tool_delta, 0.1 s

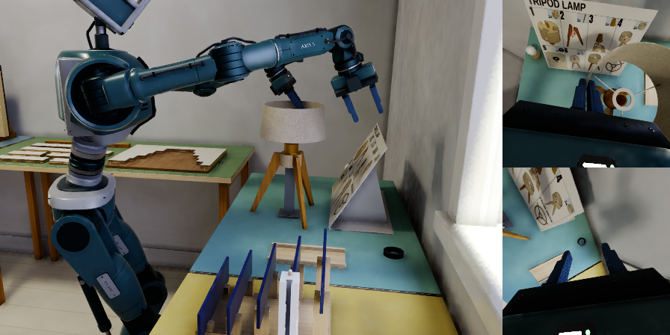R 310 180 1205, 43 90 4, 87 -40 -29, 56. L 164 208 1506, 58 81 -7, -26 10 -96, 5. Base. Camera 553, 0 27 96, 100 -1 0

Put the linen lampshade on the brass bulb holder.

R500500500 L499501499500500500495 B500500500
